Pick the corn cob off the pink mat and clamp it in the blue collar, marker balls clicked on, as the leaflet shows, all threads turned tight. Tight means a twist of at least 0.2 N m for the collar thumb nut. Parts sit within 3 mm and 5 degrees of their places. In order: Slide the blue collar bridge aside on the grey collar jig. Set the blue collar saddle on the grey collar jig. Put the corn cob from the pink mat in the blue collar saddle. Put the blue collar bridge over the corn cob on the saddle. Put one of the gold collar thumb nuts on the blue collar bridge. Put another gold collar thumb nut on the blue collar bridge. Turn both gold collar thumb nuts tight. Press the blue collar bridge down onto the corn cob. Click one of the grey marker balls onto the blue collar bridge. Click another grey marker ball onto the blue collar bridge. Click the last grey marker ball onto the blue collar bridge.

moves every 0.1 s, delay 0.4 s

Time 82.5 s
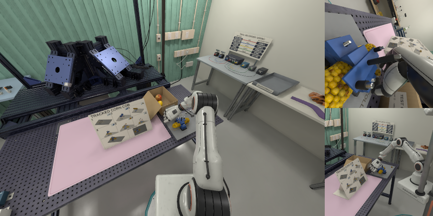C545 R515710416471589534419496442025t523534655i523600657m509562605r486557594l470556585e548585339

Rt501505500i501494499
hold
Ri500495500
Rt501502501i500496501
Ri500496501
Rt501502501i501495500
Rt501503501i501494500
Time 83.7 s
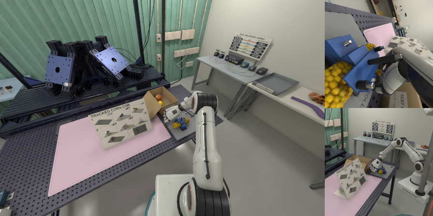C545 R515710417471589534419496442013t523541654i525589657m509562605r486557594l470556585e548586339

Rt501503499i501497498m500500496r500501496l500501497
Rt501505498i501495497m500499495r500500496l501501496
Rm500500495r500500496l501501496
Rt501506498i500494498m500500495r500500496l501501496
Rt501506499m500500496r500500496
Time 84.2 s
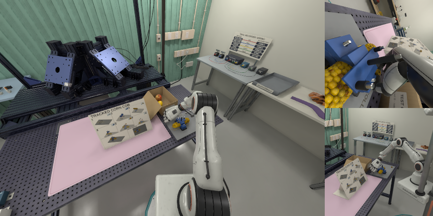C545 R515710417471589534419496442009t524543654i525585657m509562605r486557594l470556585e548586339

Rm500500496r500501496l501501497
Rm500500496r500501496l500501497
R500499499
R500497499m500500496r500501496l500501497
R502491499t502505499i501496499m500501496l500501497
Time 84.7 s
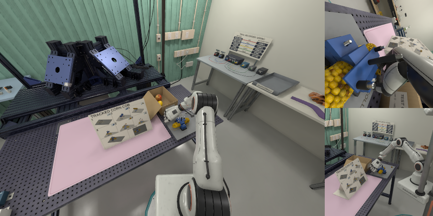C545 R515710417471589534419496442008t524544654i525584656m509562597r486557587l470557578e548586339

R504485498501501500500t501503499i500497499r499501497
R507479498501502500500t501502499i501498499m500501500r499502500l501500500
R510474497501502500500m500500503r499501502l501499502
R515472497501503500500
R520474496500504500500i500497499m500500503r500500502l500499502
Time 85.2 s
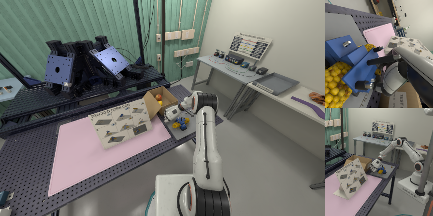C545 R515709416471589534419496442008t524544654i525584656m509562591r486559581l469559574e548585339

R525480496500504500500t500503499
R527485496500504500500
R526492496499505500500
R523498496498505500500
R519502497499504500500l501500500
